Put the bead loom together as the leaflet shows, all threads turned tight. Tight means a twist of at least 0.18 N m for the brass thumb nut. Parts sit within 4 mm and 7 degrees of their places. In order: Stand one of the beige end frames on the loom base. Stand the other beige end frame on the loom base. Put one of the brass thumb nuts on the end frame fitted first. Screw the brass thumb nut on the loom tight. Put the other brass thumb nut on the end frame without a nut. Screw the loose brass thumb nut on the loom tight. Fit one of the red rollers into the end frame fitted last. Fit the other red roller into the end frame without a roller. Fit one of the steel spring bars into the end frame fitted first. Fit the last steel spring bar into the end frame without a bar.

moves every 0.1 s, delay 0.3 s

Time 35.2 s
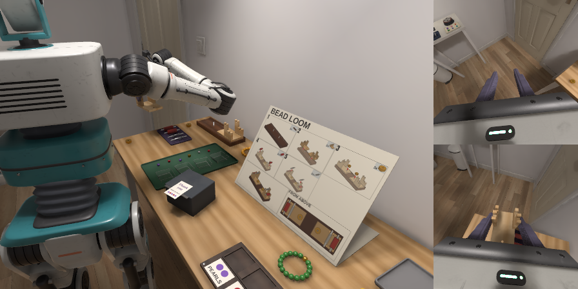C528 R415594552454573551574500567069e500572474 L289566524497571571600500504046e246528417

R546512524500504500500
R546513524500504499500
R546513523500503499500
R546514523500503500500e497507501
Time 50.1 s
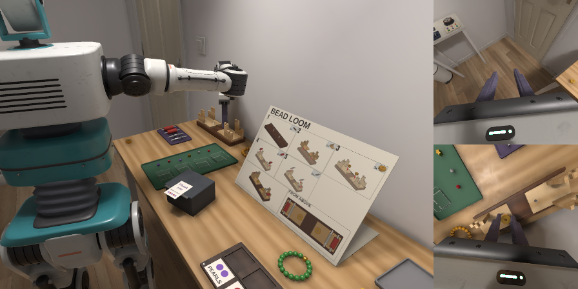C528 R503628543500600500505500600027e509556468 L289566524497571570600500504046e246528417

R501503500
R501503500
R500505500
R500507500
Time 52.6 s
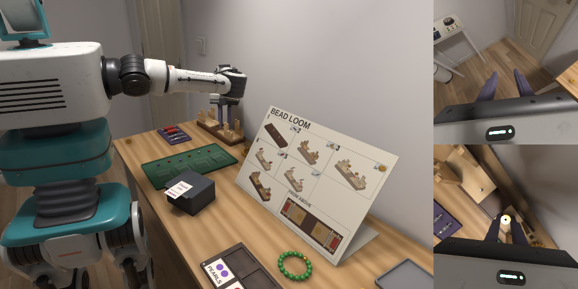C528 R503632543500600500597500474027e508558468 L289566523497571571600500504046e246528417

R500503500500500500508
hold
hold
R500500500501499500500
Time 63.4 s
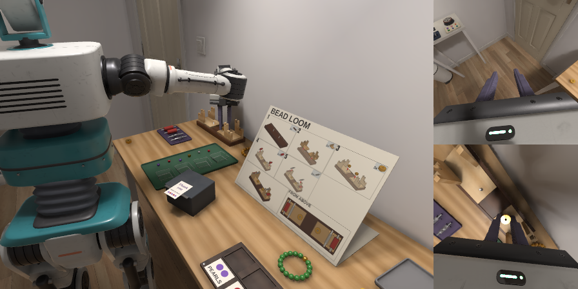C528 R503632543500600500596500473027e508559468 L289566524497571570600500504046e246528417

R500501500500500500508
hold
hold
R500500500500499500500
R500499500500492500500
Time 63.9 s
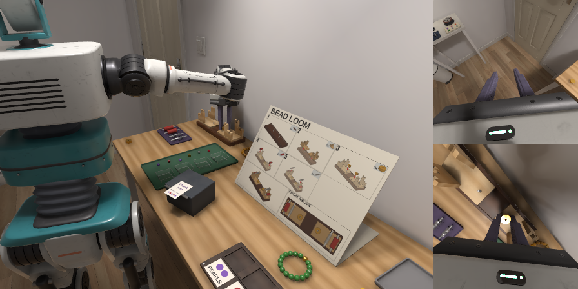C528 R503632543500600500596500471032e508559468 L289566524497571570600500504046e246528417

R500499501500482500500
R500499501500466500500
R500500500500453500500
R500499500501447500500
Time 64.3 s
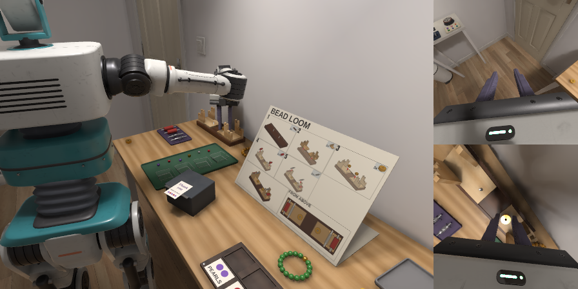C528 R503632543500600500598500479035e508559468 L289566524497571570600500504046e246528417

R500499500500446500500
R500500500500446500500
R500500501500446500500
R501500500500446500500
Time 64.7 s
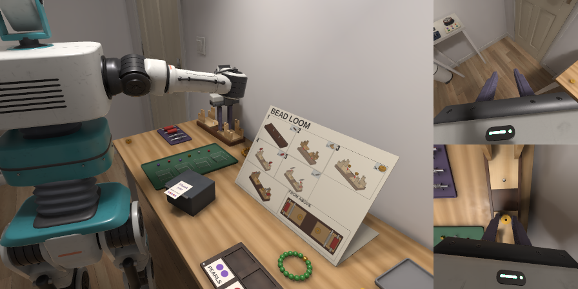C528 R503632543500600501588499548035e509558468 L289566524497571570600500504046e246528417

R500500499500446500500
R500500500500445500500
R500500500500445500500
R500500500500446500500
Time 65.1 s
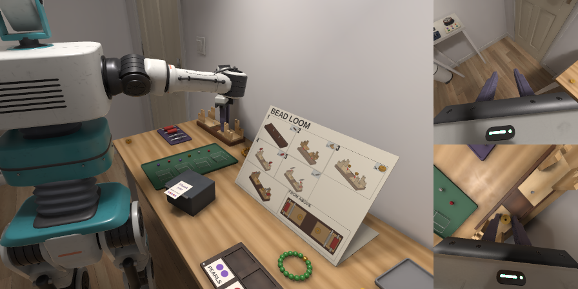C528 R503632543500600501525499597035e509557468 L289566524497571570600500504046e246528417

R500500500500446499500
R500500500500446499500
R500500500499449500500
R500500500499462500500
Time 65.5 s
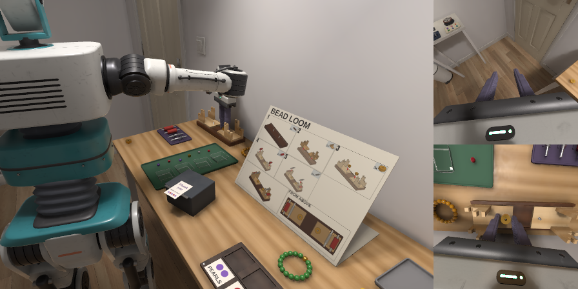C528 R503632543500600501446499584035e509556468 L289566524497571570600500504046e246528417

R500501500500478500500
R500500500500491500500
hold
R500500500500500500500
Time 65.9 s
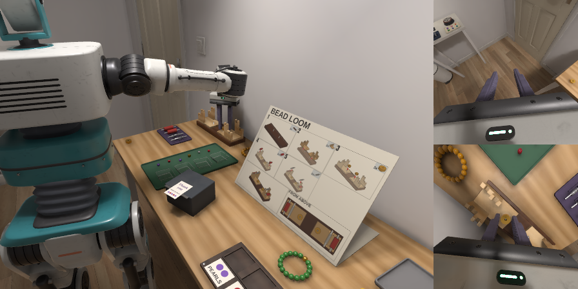C528 R503632543500600500406500534035e509556469 L289566524497571570600500504046e246528417

R500500500500500500479
R500500500
hold
hold
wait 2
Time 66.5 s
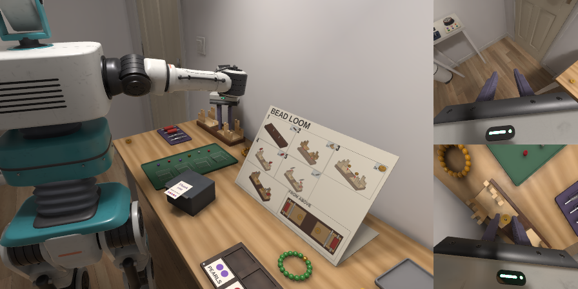C528 R503632543500600500404500529035e509556469 L289566524497571570600500504046e246528417

R500500500500501500500
R500501500500508500500
R500501500500518500500
R500501500500534500500
R500501500500547500500
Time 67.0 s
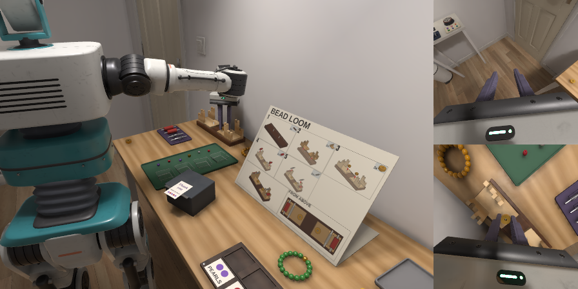C528 R503632543500600500405500531027e509556469 L289566524497571570600500504046e246528417

R500501500500553500500
R500501500500554500500
R500501500500554500500
R500501500500554500500
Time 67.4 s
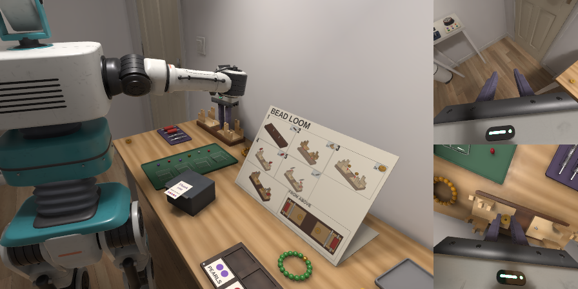C528 R503632543500600500436500577027e509556469 L289566524497571570600500504046e246528417

R500501500500554500500
R500501500500555500500
R500501500500555500500
R500501500500554500500
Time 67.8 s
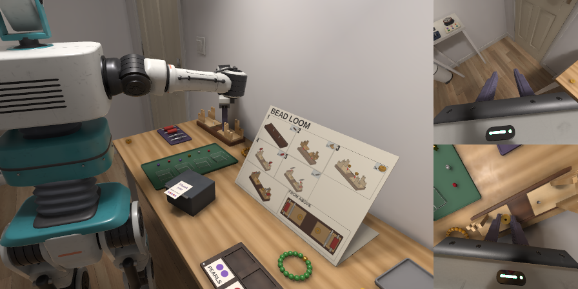C528 R503632543500600500513500599027e509557469 L289566524497571570600500504046e246528417

R500501500500554500500
R500501500500554500500
R500501500500554500500e499506499
R500501500500552500500
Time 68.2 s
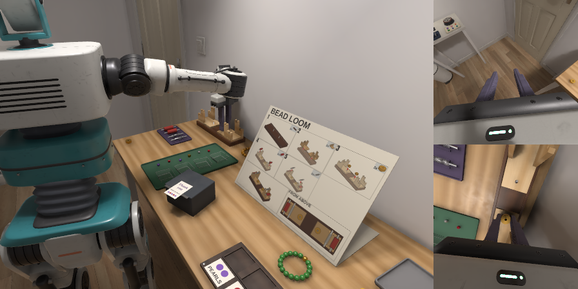C528 R503632543500600500582500558027e508557468 L289566524497571570600500504046e246528417

R500501500500538500500
R500501500500522500500
R500501500500510500500
hold
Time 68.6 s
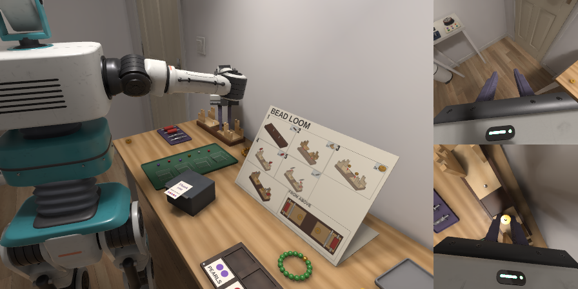C528 R503632543500600500599500484027e508559468 L289566524497571570600500504046e246528417

hold
R500501500500499500510
R500501500500499500508
hold
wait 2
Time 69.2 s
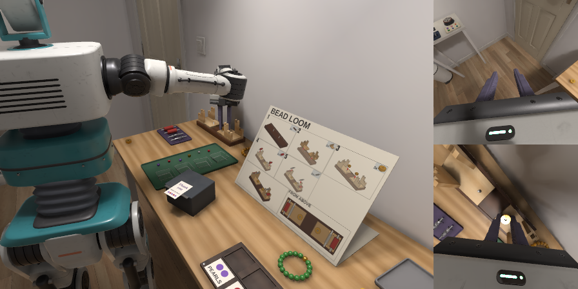C528 R503632543500600500596500471027e508559468 L289566524497571570600500504046e246528417

hold
R500499500500499500500
R500499500500492500500
R500499500500482500500
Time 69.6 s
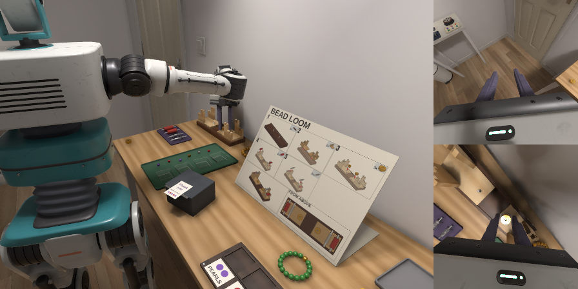C528 R503633543500600500596500471035e508559468 L289566524497571570600500504046e246528417

R500499500500467500500
R500500500500453500500
R500500500500447500500
R500500501500446500500
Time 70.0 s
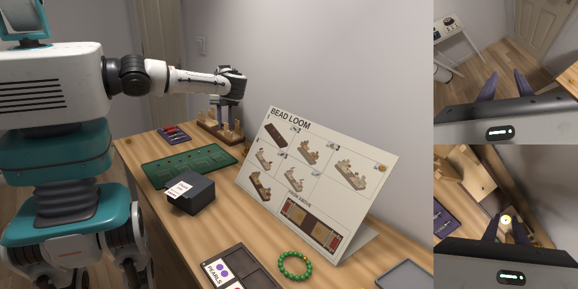C528 R503632543500600500599500484035e508559468 L289566524497571570600500504046e246528417

R500500501500446500500
R500500500500446500500
R501500500500446500500
R500500500500445500500
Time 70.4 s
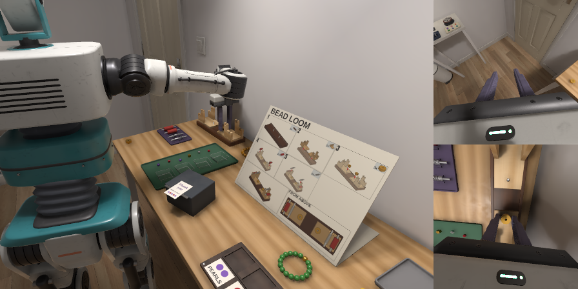C528 R503632543500600500583500556035e508558468 L289566524497571570600500504046e246528417

R500500500500445500500
R500499500500446500500
R500499500500446500500
R500500500500446500500
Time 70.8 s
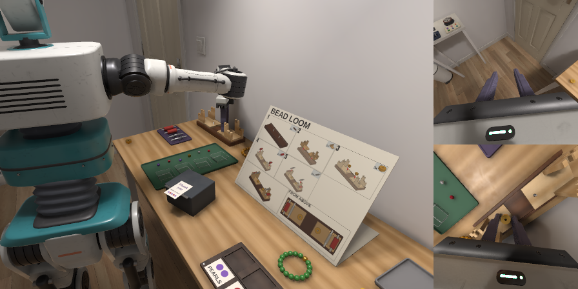C528 R503632543500600500514500599035e508557468 L289566524497571570600500504046e246528417

R500501500500446500500
R500500500500449500500
R500500500500462500500
R500500500500478500500
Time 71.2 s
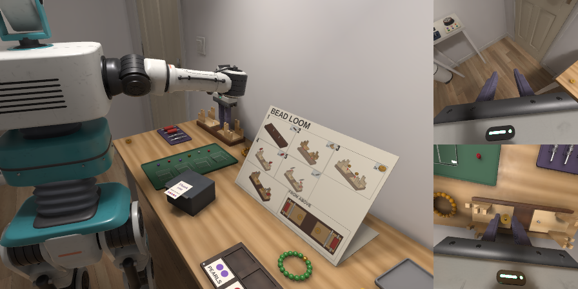C528 R503632543500600501437500578035e509556468 L289566524497571570600500504046e246528417

R500500500500491500500
hold
hold
R500500500500500499479
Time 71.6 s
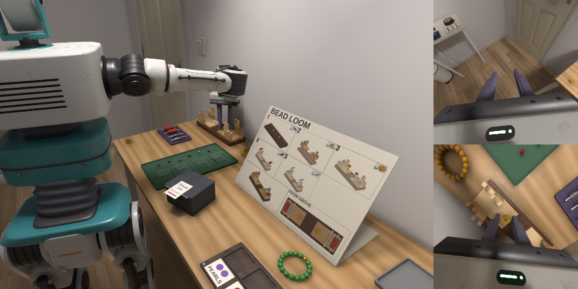C528 R503632543500600501405500531035e509556468 L289566524497571570600500504046e246528417

hold
hold
hold
hold
